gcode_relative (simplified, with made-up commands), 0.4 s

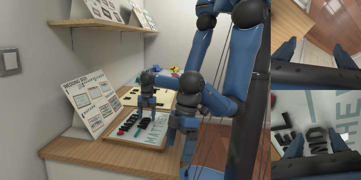R 452 19 30, 0 -1 -100, -94 34 -1, 63. L 374 435 108, 17 12 -98, -30 95 6, 94. Base. Camera 501 944 463, 1 -96 -28, -100 -1 -2

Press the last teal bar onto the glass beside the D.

T1 G91 G1 X-11.0 Y-32.4 Z15.5 A0.0 B0.0 C0.0 S23.2
